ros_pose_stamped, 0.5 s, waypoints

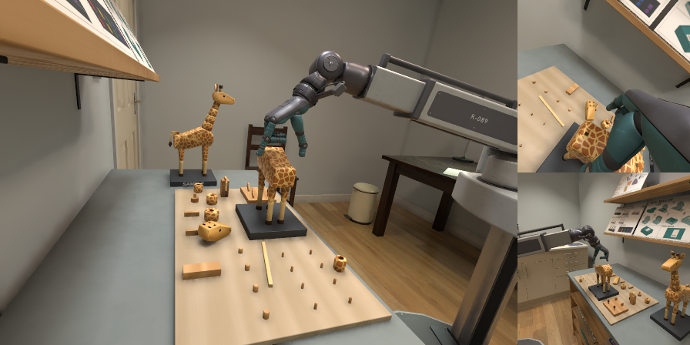R 709 120 225, -6 4 -100, 92 40 -3, 65, tips 15 -10 122, 16 103 119, 6 38 89, -9 32 80, -20 35 78. Camera 732 745 354, 4 -96 -28, -99 -7 10
pose: {position: {x: 0.7091, y: 0.1197, z: 0.2251}, orientation: {x: -0.548, y: -0.835, z: -0.003, w: 0.036}}
gripper: {position: 0.0650}
thumb: {thumb_x: 0.0149, thumb_y: -0.0098, thumb_z: 0.1216}
index: {index_x: 0.0159, index_y: 0.1028, index_z: 0.1188}
middle: {middle_x: 0.0062, middle_y: 0.0376, middle_z: 0.0890}
ring: {ring_x: -0.0088, ring_y: 0.0316, ring_z: 0.0799}
little: {little_x: -0.0202, little_y: 0.0348, little_z: 0.0780}

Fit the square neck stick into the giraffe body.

pose: {position: {x: 0.7038, y: 0.1244, z: 0.2601}, orientation: {x: -0.548, y: -0.835, z: -0.003, w: 0.036}}
gripper: {position: 0.0468}
thumb: {thumb_x: 0.0150, thumb_y: 0.0039, thumb_z: 0.1218}
index: {index_x: 0.0153, index_y: 0.0917, index_z: 0.1221}
middle: {middle_x: 0.0065, middle_y: 0.0368, middle_z: 0.0874}
ring: {ring_x: -0.0090, ring_y: 0.0321, ring_z: 0.0786}
little: {little_x: -0.0182, little_y: 0.0328, little_z: 0.0710}
